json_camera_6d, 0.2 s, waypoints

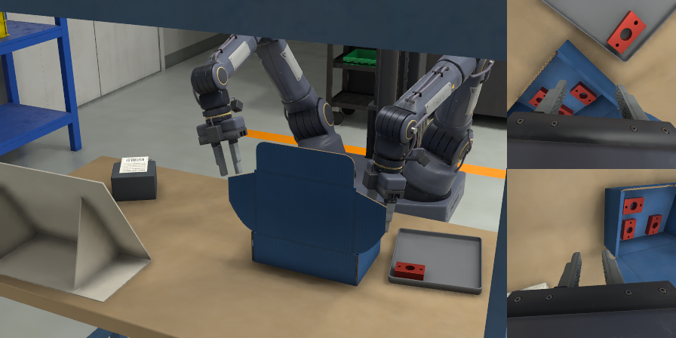R -55 1 1726, 23 97 13, 87 -14 -48, 30. L 276 111 1601, -12 92 36, 24 38 -89, 72. Base. Camera 860, -1 -92 -39
{"right": {"position": [-0.055, 0.001, 1.726], "rotation": [0.448, -0.220, 0.866, 0.865, -0.138, -0.483], "gripper": 0.030}, "left": {"position": [0.276, 0.111, 1.601], "rotation": [0.963, 0.023, 0.270, 0.241, 0.381, -0.893], "gripper": 0.072}, "base": [0.000, 0.000, 0.000]}

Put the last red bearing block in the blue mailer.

{"right": {"position": [-0.055, 0.002, 1.726], "rotation": [0.448, -0.221, 0.866, 0.865, -0.137, -0.483], "gripper": 0.030}, "left": {"position": [0.317, 0.135, 1.586], "rotation": [0.991, 0.135, -0.001, -0.054, 0.393, -0.918], "gripper": 0.072}, "base": [0.000, 0.000, 0.000]}
